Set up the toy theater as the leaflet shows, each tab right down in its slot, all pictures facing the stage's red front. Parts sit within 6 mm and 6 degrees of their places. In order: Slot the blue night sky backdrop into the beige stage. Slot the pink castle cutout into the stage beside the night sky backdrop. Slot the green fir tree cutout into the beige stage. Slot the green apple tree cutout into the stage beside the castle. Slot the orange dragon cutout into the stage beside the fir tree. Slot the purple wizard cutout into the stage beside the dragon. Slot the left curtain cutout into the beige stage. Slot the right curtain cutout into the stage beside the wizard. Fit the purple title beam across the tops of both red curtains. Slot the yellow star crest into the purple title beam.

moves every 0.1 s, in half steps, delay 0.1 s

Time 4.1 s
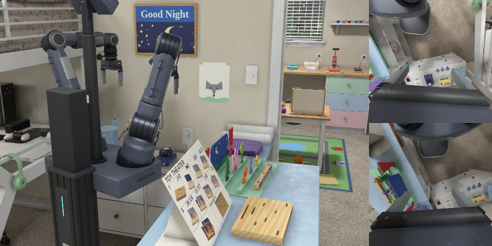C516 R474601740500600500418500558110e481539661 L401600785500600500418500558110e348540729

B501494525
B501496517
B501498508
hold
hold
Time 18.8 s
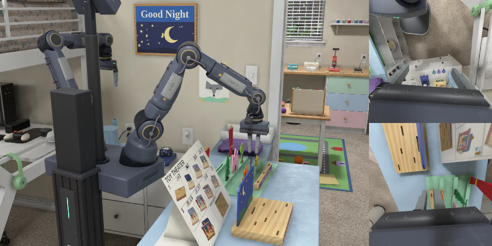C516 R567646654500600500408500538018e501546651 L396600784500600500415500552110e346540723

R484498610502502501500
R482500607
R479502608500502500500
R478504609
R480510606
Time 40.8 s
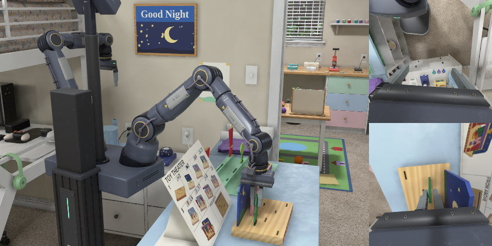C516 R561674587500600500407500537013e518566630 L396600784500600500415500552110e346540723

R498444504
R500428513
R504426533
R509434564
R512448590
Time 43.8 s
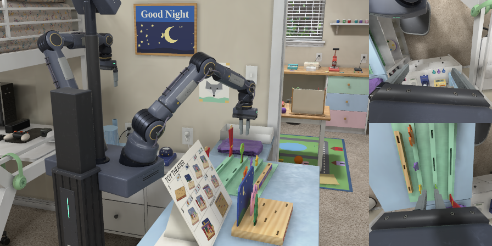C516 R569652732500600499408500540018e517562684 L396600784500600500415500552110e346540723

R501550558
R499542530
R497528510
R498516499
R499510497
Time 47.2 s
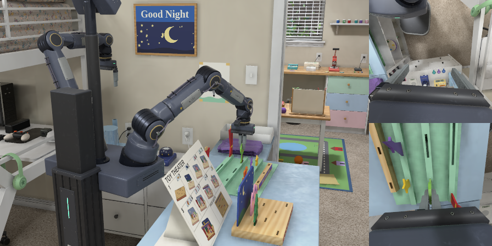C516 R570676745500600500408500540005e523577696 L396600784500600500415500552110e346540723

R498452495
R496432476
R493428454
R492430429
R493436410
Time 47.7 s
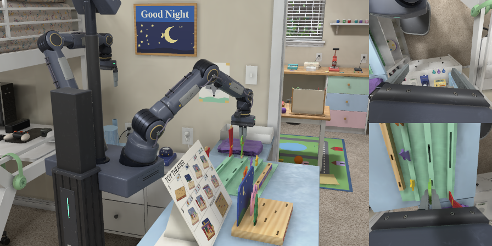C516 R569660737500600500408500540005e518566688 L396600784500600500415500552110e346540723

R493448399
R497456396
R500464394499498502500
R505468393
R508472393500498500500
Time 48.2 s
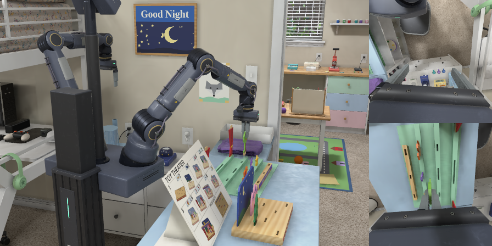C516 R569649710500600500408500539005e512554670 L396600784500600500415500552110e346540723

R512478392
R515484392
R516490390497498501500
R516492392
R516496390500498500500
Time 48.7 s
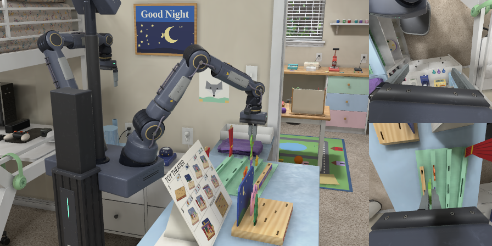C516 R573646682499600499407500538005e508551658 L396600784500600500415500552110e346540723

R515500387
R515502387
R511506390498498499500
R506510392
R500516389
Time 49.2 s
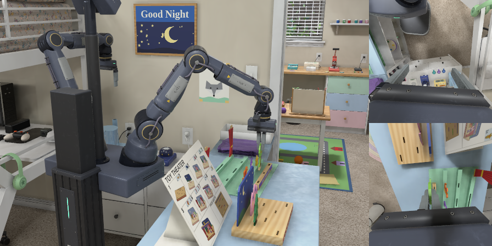C516 R576647656499600500407500537005e508551653 L396600784500600500415500552110e346540723

R497522392
R494532393
R492540403
R492552420
R493558446
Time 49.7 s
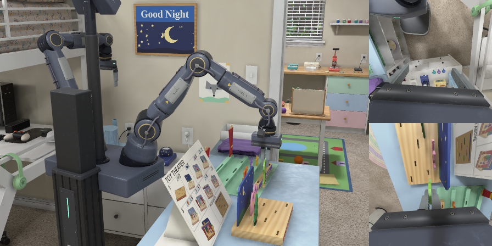C516 R576657628499600500407500537005e512555645 L396600784500600500415500552110e346540723

R494550471
R495534487
R497518496
R498510499
R497504501
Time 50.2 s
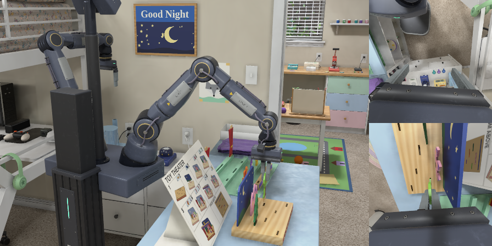C516 R575665624500600499407500537005e516559644 L396600784500600500415500552110e346540723

R497502501
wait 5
R497498501
hold
hold
hold
R498500499
R498506499
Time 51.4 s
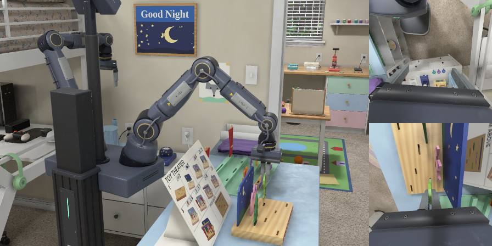C516 R575666624500600499407500537005e517559644 L396600784500600500415500552110e346540723

R497510501
R497510501
R497510501
R498510499
R498510499
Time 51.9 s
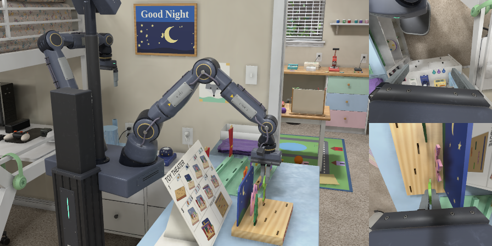C516 R575669624499600499407500537005e518560644 L396600784500600500415500552110e346540723

R498510499
R498510499
R497510501
R497510501
R497510501
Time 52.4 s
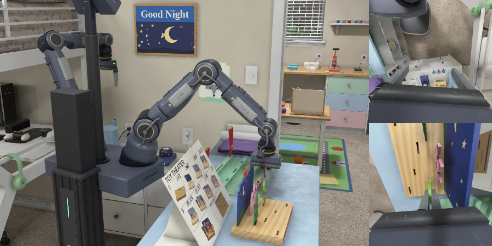C516 R575672624500600499407500537005e519562644 L396600784500600500415500552110e346540723

R498510499502500501500
R498510499
R497508501
hold
hold
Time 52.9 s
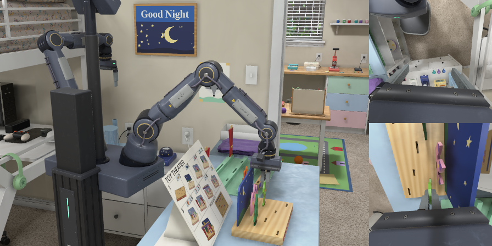C516 R575674624500600499407500537005e520563643 L396600784500600500415500552110e346540723

hold
R498498499
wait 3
R498498499500500500510
R498498499500500500508
hold
hold
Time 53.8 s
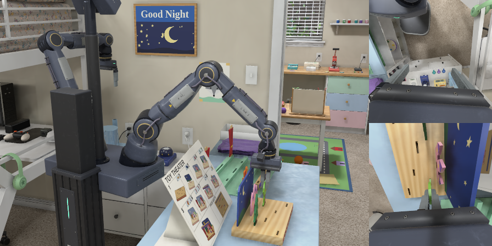C516 R575674624499600500407499537005e520563643 L396600784500600500415500552110e346540723

hold
hold
R497496501
R497480501
R496458503
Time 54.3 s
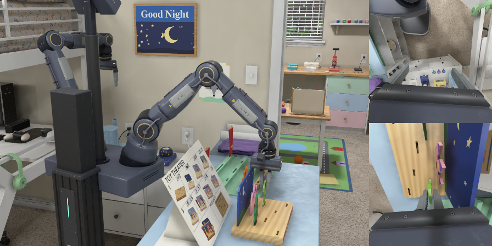C516 R575674624499600500407499537013e520563643 L396600784500600500415500552110e346540723

R500440518
R501432538501500498503
R502440565
R498450586500500500504
R494466599500502500500
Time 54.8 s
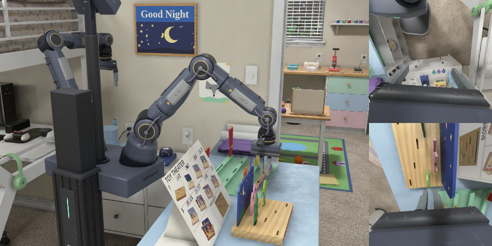C516 R576660632500600500407500537013e514556646 L396600784500600500415500552110e346540723

R488480603
R483494605500504500500
R479504608
R476512604
R475522601502502501503
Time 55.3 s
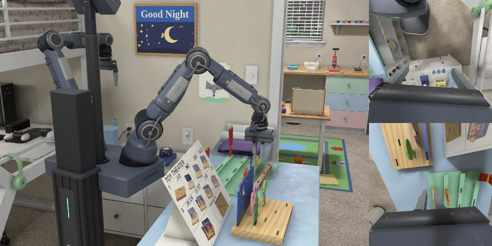C516 R572657661500600499408500539017e510552655 L396600784500600500415500552110e346540723

R474534599
R475544592
R480550575
R485550553
R491542529
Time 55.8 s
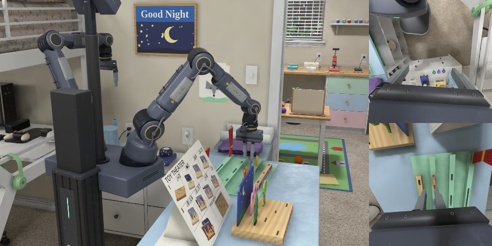C516 R567666683500600500408500540020e513554662 L396600784500600500415500552110e346540723

R495530511
R497518501
R498510499
R498504499
R498502499
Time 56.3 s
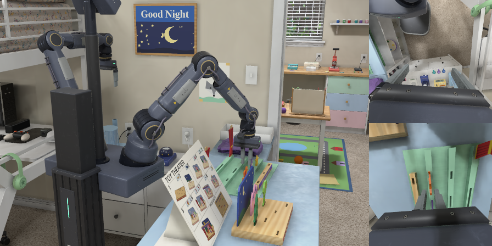C516 R566673687499600500408500540020e517558665 L396600784500600500415500552110e346540723

hold
hold
hold
R498520499
R498542499
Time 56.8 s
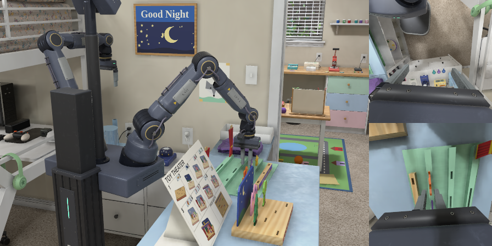C516 R566675687500600500408500540020e518559666 L396600784500600500415500552110e346540723

R498548499
R499536497
R499522497
R498510499
R498502499
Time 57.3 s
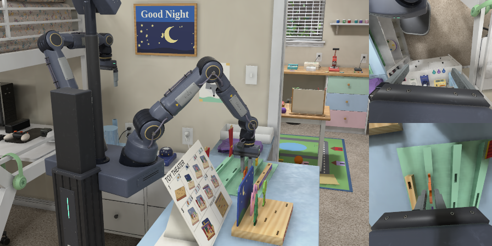C516 R566684687499600500408499540020e522563668 L396600784500600500415500552110e346540723

R498500499
R498500499500500500480
hold
hold
hold
hold
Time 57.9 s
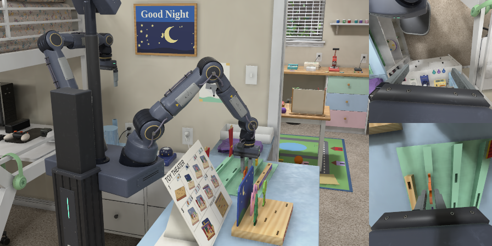C516 R566684687499600500408500540020e522564668 L396600784500600500415500552110e346540723

hold
hold
hold
R498476499
R498452495
R504428478
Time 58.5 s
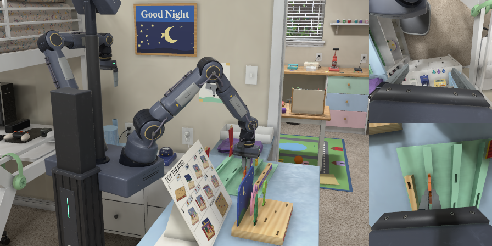C516 R566683687499600500408499540005e522563668 L396600784500600500415500552110e346540723

R509420458
R516418434
R520428421
R521438410
R521444406
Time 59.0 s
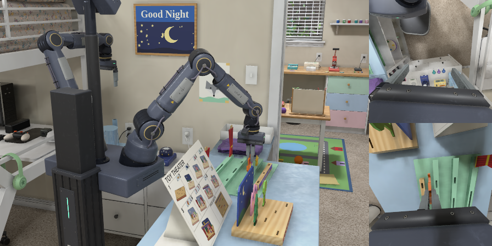C516 R570663672500600500408500540005e512553657 L396600784500600500415500552110e346540723

R521448401498498499500
R520454399
R519460396500498500500
R516466394500498500500
R514474389
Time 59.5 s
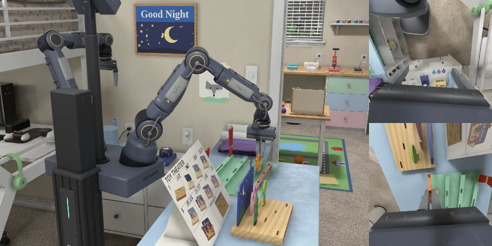C516 R575652650500600500408500539005e509552651 L396600784500600500415500552110e346540723

R510484392
R506498392500498500500
R500510389
R493528395
R486542400
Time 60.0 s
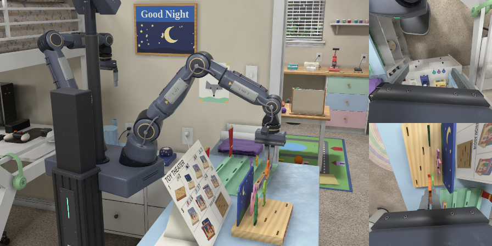C516 R578650618499600500407499537005e513557642 L396600784500600500415500552110e346540723

R481558411
R478570422
R478574440
R481570457
R487554476
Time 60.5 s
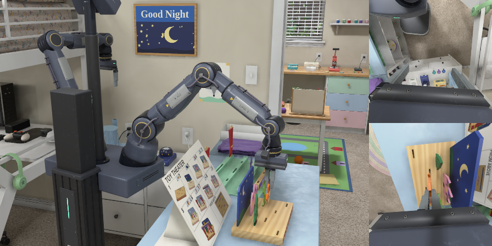C516 R574667598499600500407499537005e519566634 L396600784500600500415500552110e346540723

R493534492
R496518500
R497510501
R497506501
hold
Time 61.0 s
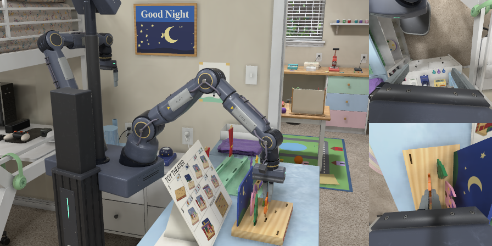C516 R572674596499600500407500537005e521569632 L396600784500600500415500552110e346540723

hold
hold
R498500499
R498506499
R498510499
R499510502
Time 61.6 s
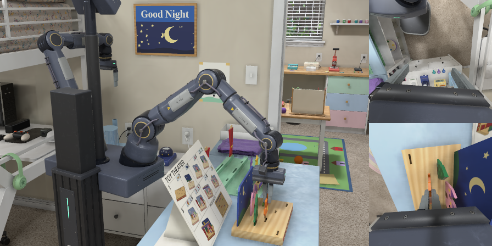C516 R572676596499600500407499537005e521569632 L396600784500600500415500552110e346540723

R499508502
R497510501
R498510499
R498510499
R498510499
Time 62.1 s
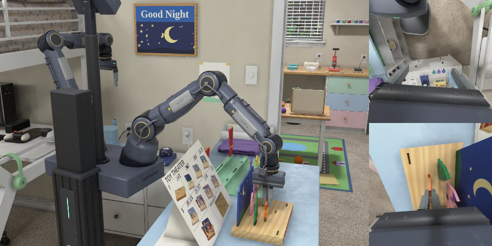C516 R573679596499600500407500537005e523571632 L396600784500600500415500552110e346540723

R497510501
R497510501
R498510499
R498510499
R498510499
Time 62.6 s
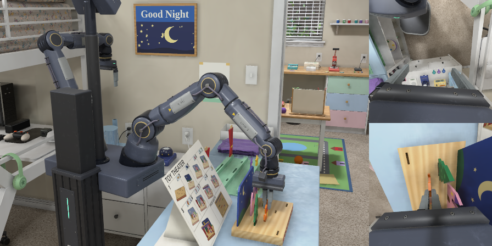C516 R573682596499600500407500537005e524573631 L396600784500600500415500552110e346540723

R497508501
hold
hold
R498498499
hold
hold
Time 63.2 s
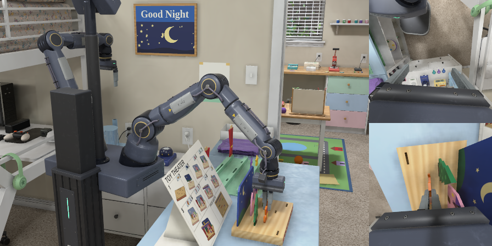C516 R573683596499600500407500537005e524573631 L396600784500600500415500552110e346540723

hold
R498498499500500500510
R498498499500500500508
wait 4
R497492501
R497474501
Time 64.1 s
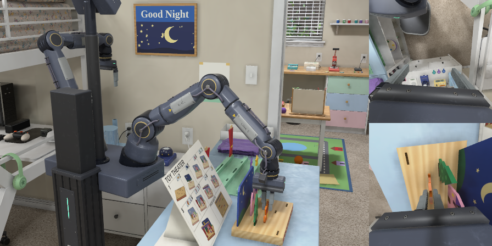C516 R573683596499600500407499537013e524574631 L396600784500600500415500552110e346540723

R498450508
R499430524
R502422547
R504428571
R506440589
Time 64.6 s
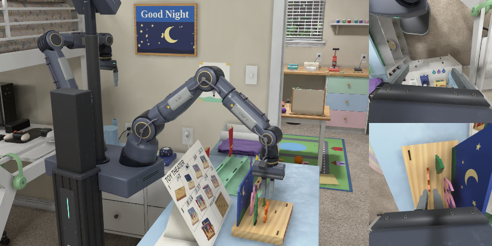C516 R573670601500600500407500537013e519565635 L396600784500600500415500552110e346540723

R507450601
R505462605500500500503
R506470607
R507478610500502500504
R505486609
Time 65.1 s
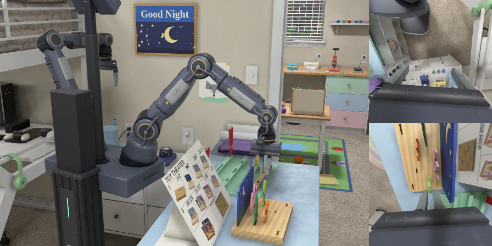C516 R575658629500600499407500537013e512555647 L396600784500600500415500552110e346540723

R505490609501502498504
R503492608
R503496613
R501498612502502501500
R501500609
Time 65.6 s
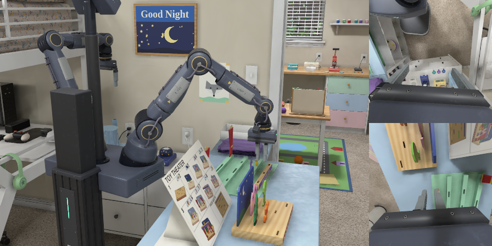C516 R576656658500600499408501539018e512553655 L396600784500600500415500552110e346540723

R500502611
R498504610
R497506612
R496510609
R497518607
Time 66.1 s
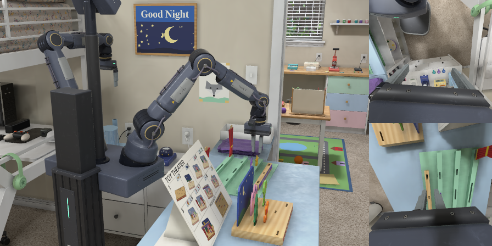C516 R576657687500600500408500539018e515556666 L396600784500600500415500552110e346540723

R497528603500502500500
R496540582
R497548561
R499542530
R497530510
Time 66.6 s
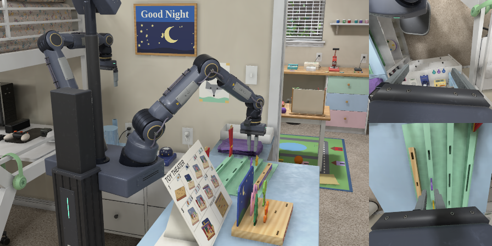C516 R576667709500600499408500540018e521564677 L396600784500600500415500552110e346540723

R497518501
R498510499
hold
hold
hold
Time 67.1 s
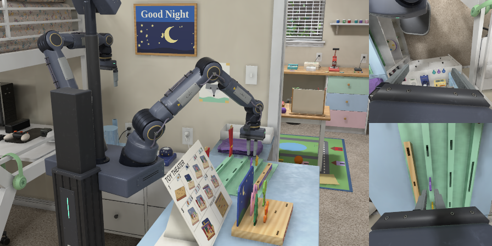C516 R576671709500600500408500540018e522565678 L396600784500600500415500552110e346540723

R499518497
R499540497
R498556499
R498554499
R496544498
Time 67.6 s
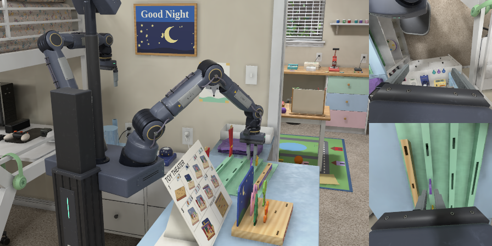C516 R576678709500600500408500540018e524569679 L396600784500600500415500552110e346540723

R498528499
R498514499
R498508499
hold
hold
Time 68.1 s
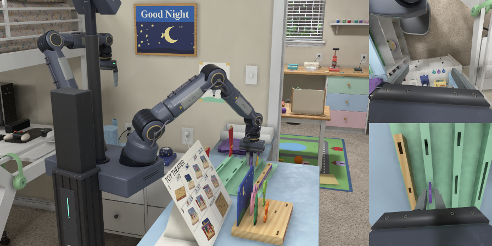C516 R576686709500600500408500540018e527573681 L396600784500600500415500552110e346540723

R499498497500500500482
hold
R498498499
hold
hold
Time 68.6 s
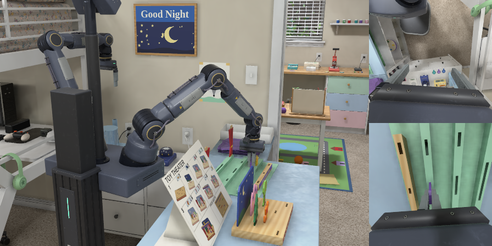C516 R576686709500600500408500540006e527573681 L396600784500600500415500552110e346540723

hold
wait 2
R498476499
R500452496
R503434479
R506432456
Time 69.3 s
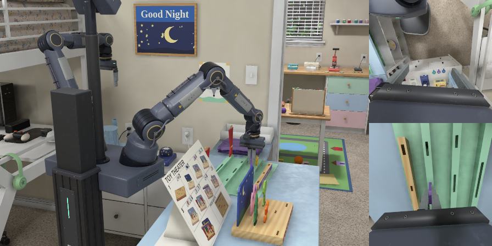C516 R576678708500600500408500540005e524568678 L396600784500600500415500552110e346540723

R512440430
R515452409
R517466397500498500500
R516476394
R517480391
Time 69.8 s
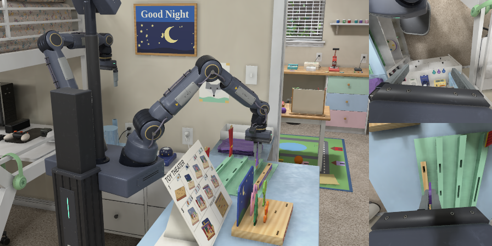C516 R580667685500600500408500539005e520561665 L396600784500600500415500552110e346540723

R516482388
R514484389500498500500
R512484388
R510484392498498499500
R509484389
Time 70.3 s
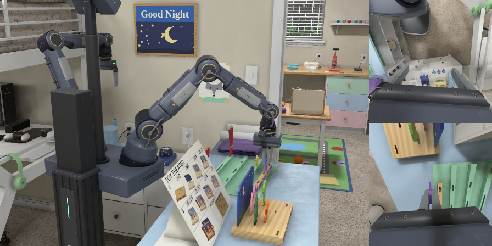C516 R584663657500600500408500538005e519560654 L396600784500600500415500552110e346540723

R506486387500498500500
R504490386500498500500
R499500388
R494508393
R492520392
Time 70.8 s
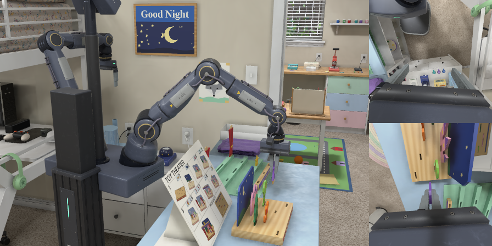C516 R585662629500600500407500537005e520563644 L396600784500600500415500552110e346540723

R492532396
R490544415
R491548436
R495542464
R494530484
